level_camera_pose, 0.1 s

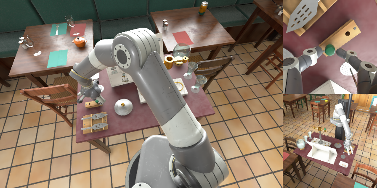R -290 781 420, -2 100 1, -86 -2 51, 31, tips 0 -29 175, 30 122 159, 0 25 177, -30 123 158. Base. Camera 1585, 0 86 51, 100 0 0
R427695355498600501414498551031t500500500i500500500m500500500r500500500 B500500500

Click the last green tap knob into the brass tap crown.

R427697355498600501414497551032t500498500i500502498m500503501r500502498
